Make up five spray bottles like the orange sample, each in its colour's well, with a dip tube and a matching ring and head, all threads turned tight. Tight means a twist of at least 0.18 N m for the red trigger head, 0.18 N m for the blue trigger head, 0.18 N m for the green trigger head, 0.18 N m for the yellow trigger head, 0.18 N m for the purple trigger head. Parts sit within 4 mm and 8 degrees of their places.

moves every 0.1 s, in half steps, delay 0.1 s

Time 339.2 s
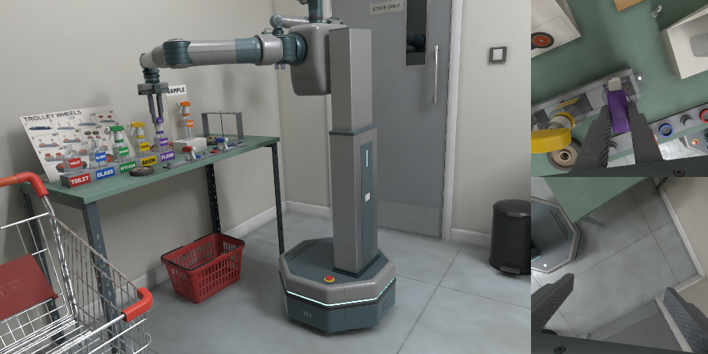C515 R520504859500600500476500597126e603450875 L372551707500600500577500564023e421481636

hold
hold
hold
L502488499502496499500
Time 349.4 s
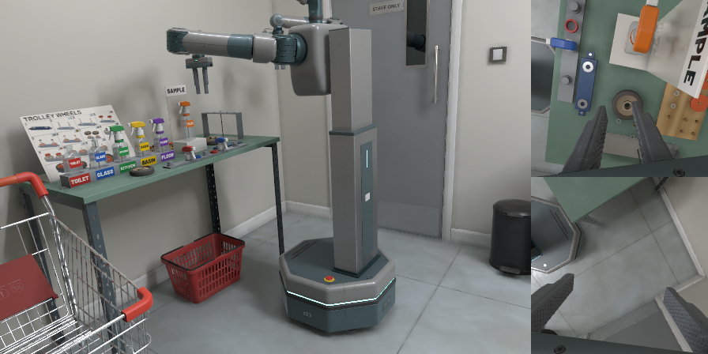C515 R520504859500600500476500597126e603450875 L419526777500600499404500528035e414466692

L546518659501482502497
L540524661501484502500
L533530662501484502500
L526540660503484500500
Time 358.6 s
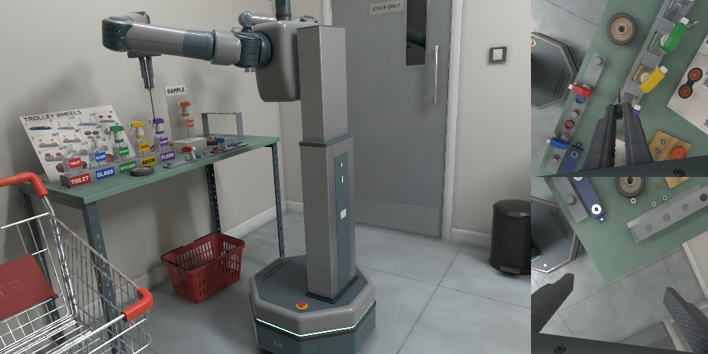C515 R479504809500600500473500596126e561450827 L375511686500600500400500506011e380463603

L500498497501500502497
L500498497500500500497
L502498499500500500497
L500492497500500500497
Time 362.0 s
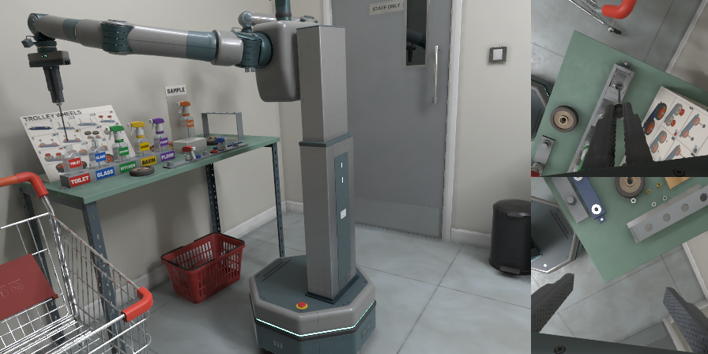C515 R478504808500600500473500596126e561450827 L308516622500600500400500508011e385467589

L504552502500500500497
L504576502500500500497
L504604502500500500497
L503624500500500500497
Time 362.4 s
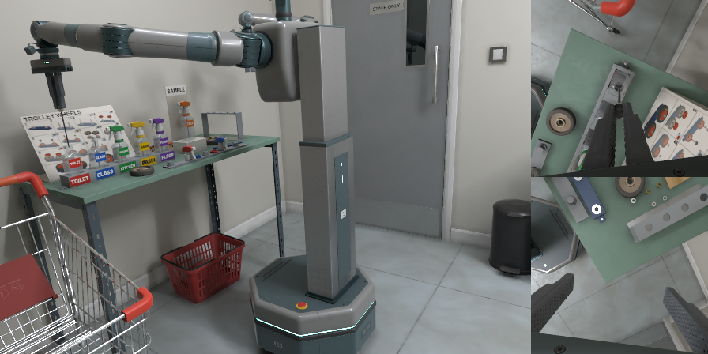C515 R478504808500600500473500596126e561450827 L308525622500600500400500508011e385472586

L503632500500500500497
L503620497501500502497
L503598500501500502497
L504572499501500502497
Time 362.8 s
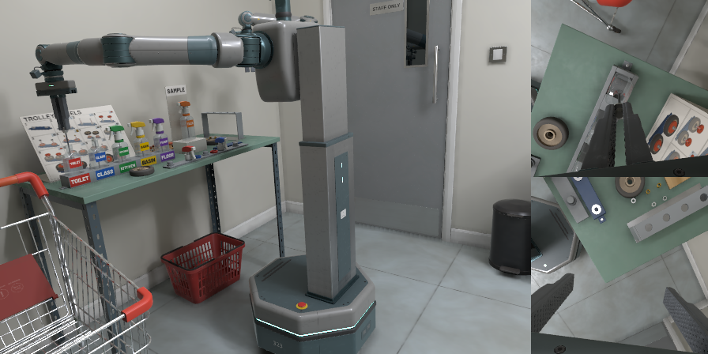C515 R478504808500600500473500596126e561450827 L308546622500600500400500508011e385480584

L504546502500500500497
L503526500500500500497
L504512502500500500497
L503504500501500502497
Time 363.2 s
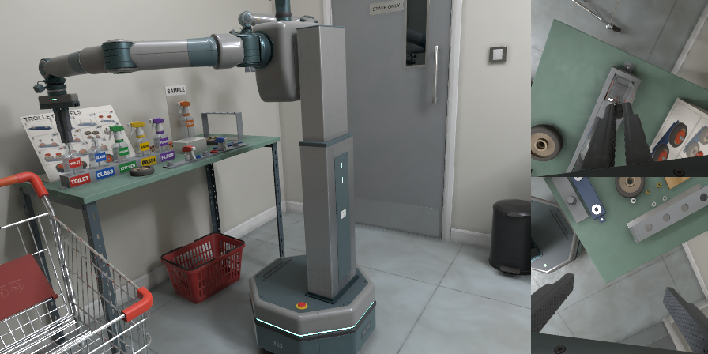C515 R478504808500600500473500596126e561450827 L308554622500600500400500508011e385482585

L503498500501500502497
hold
hold
L503498500500500500497
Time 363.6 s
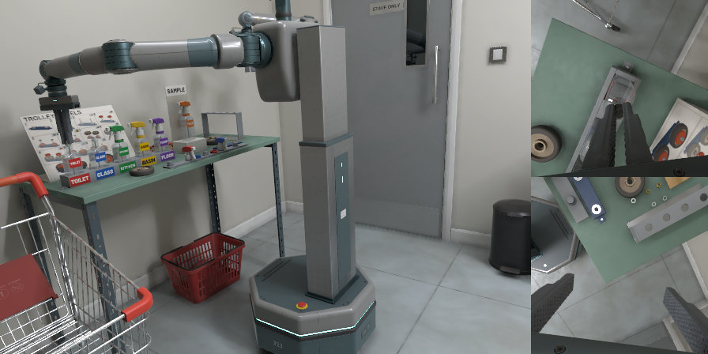C515 R478504808500600500473500596126e561450827 L308555622500600500400500508011e385482584

L503498500500500500497
L504496502500500500497
L505496503
hold
L505498503500500500497
L504498502500500500497
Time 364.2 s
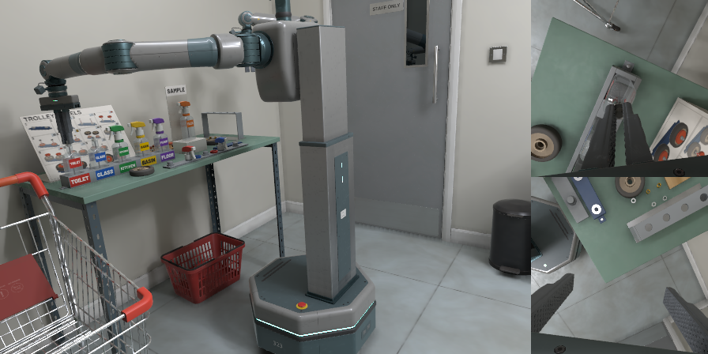C515 R478504808500600500473500596126e561450827 L308554623500600500400500508011e385482584

L504498502500500500497
hold
L503498500500500500513
hold
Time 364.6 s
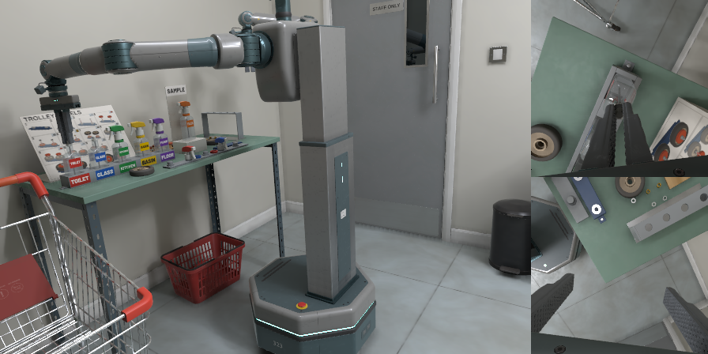C515 R478504808500600500473500596126e561450827 L309554623500600500400500508011e385482584

hold
hold
L503496500
L503488500
L503476500
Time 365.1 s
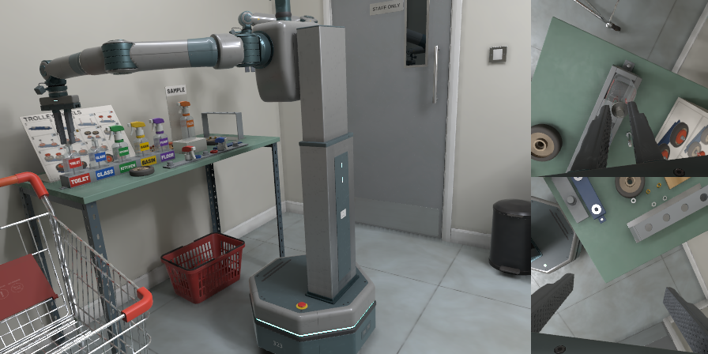C515 R478504808500600500473500596126e561450827 L308554623500600500400500508024e385482584

L514464504
L532458510500500500503
L566464523e519480463
L600476536
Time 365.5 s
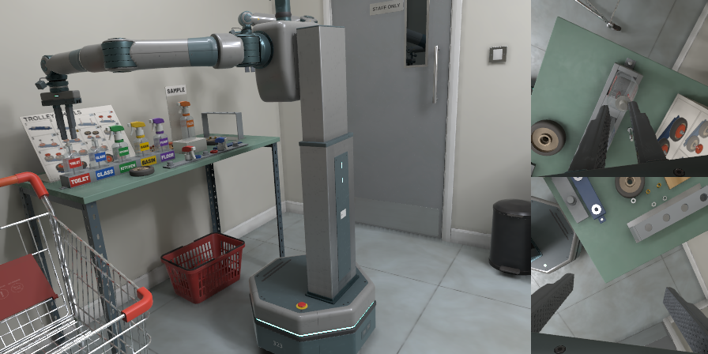C515 R478504808500600500473500596126e561450827 L312549624500600500400500508027e387480581

L627490553
L642502564500500500504
L648510575
L646516582500500497503
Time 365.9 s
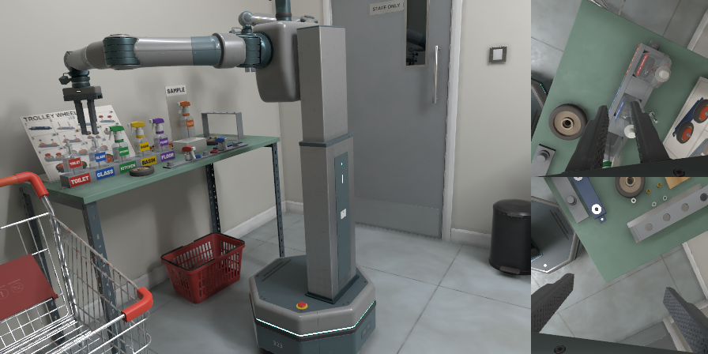C515 R479504808500600500473500596126e561450827 L333549634499600500400499508031e392480572

L642520590
L638522594
L634524599e483502527
L632526603502500499504e475500542
